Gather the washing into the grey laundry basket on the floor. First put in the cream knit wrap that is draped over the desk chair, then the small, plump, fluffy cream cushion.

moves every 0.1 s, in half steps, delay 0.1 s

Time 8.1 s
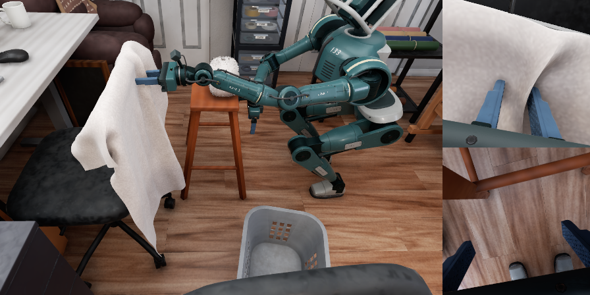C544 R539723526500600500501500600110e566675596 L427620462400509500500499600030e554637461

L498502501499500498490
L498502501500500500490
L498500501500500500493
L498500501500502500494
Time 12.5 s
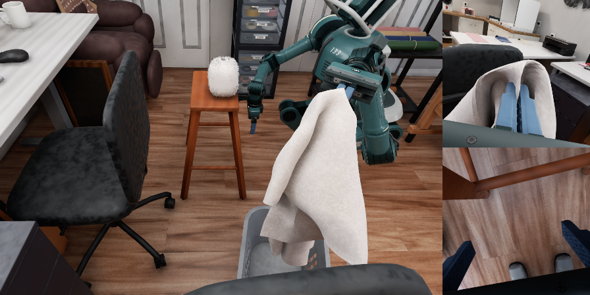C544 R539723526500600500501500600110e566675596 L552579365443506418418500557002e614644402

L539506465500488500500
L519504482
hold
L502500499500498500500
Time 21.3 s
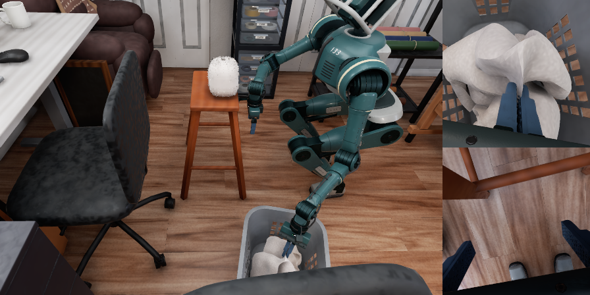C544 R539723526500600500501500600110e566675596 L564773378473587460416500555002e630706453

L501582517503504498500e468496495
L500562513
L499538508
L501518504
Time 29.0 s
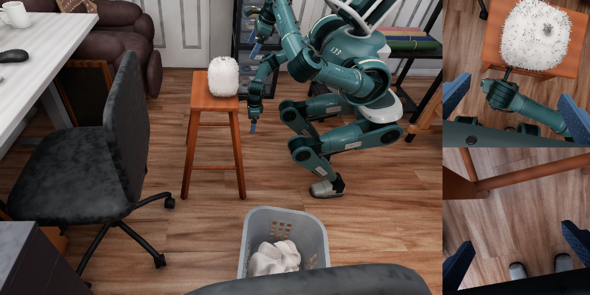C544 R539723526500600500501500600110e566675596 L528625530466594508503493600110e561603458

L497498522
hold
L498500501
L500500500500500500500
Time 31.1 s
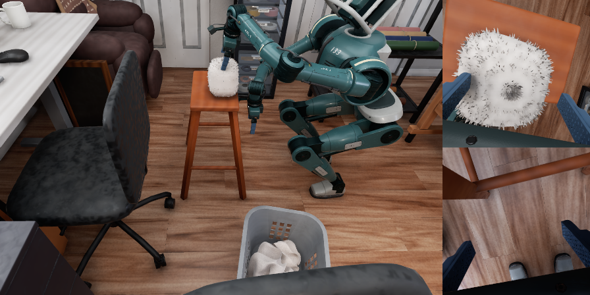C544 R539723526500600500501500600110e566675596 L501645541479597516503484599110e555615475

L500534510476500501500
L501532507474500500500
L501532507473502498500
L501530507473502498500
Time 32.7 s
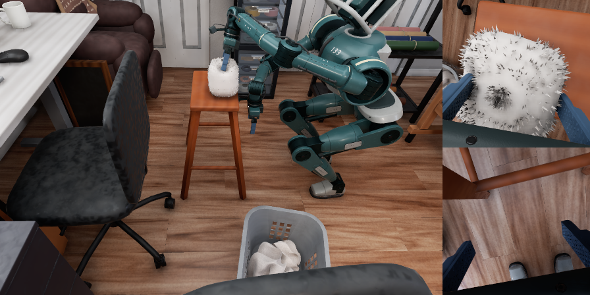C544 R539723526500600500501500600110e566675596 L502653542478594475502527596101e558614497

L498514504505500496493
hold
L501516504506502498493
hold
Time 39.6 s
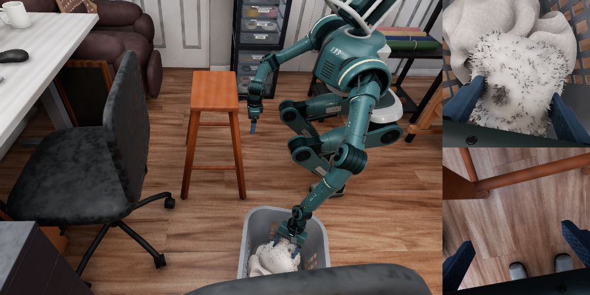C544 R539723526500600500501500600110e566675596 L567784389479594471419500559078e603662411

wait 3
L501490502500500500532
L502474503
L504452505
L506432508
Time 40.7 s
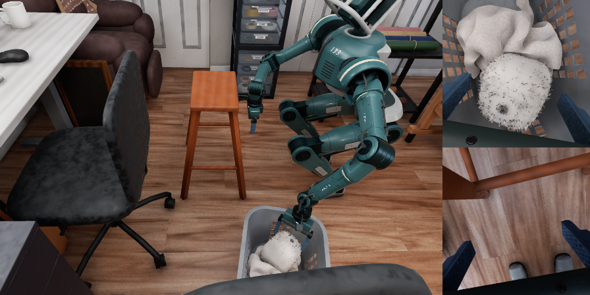C544 R539723526500600500501500600110e566675596 L568761391479593471419500559110e614646403

L498398501
L500400500
L500408500
L499420498498500501500
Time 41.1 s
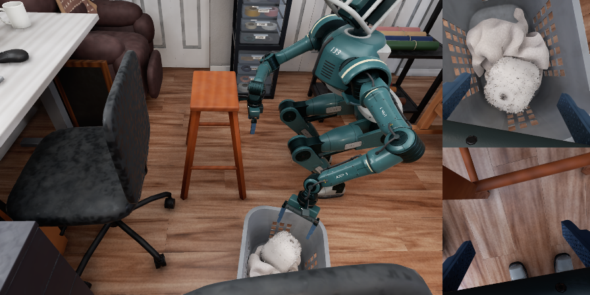C544 R539723526500600500501500600110e566675596 L569740392479593470419500559110e629635400

L497442500e541488501
L500466500e526498500
L500486500e513500500
L499496498
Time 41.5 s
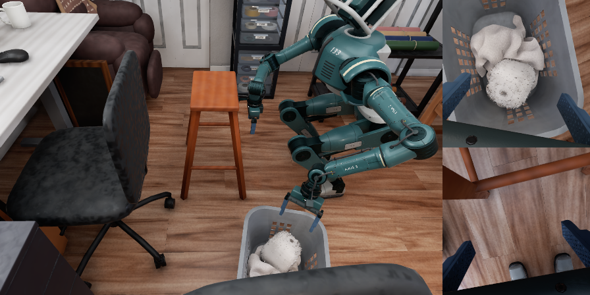C544 R539723526500600500501500600110e566675596 L568729392478593470419500558110e639632400

hold
hold
hold
hold
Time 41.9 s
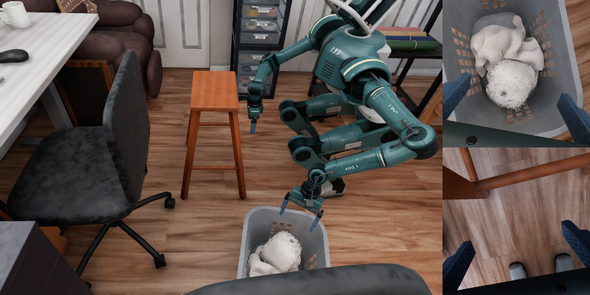C544 R539723526500600500501500600110e566675596 L568729392478593470419500558110e639632400

hold
hold
hold
hold
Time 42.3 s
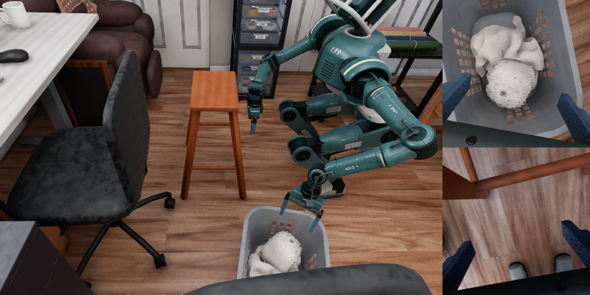C544 R539723526500600500501500600110e566675596 L568729392478593470419500558110e639632400

done
